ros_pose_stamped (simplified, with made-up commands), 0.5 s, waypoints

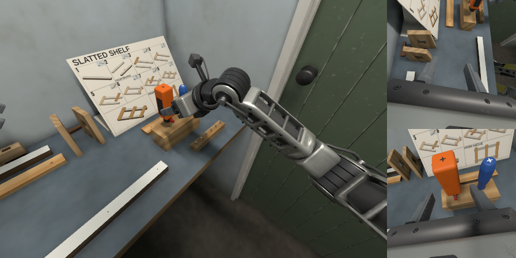R 528 24 181, 58 58 -57, 71 -71 0, 74. L 413 386 254, 41 -55 -73, -80 -60 0, 55. Base. Camera 123 -5 456, 74 -5 -68, -6 -100 0
right_pose: {position: {x: 0.5280, y: 0.0241, z: 0.1807}, orientation: {x: -0.819, y: -0.339, z: -0.427, w: 0.176}}
right_gripper: {position: 0.0740}
left_pose: {position: {x: 0.4127, y: 0.3860, z: 0.2535}, orientation: {x: 0.830, y: -0.418, z: 0.329, w: 0.167}}
left_gripper: {position: 0.0551}
base: {forward: 0.0000, left: 0.0000, turn_left: 0.000}

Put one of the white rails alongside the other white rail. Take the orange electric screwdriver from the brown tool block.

right_pose: {position: {x: 0.5279, y: 0.0240, z: 0.1805}, orientation: {x: -0.820, y: -0.339, z: -0.427, w: 0.176}}
left_pose: {position: {x: 0.4090, y: 0.5068, z: 0.2241}, orientation: {x: 0.858, y: -0.393, z: 0.301, w: 0.138}}
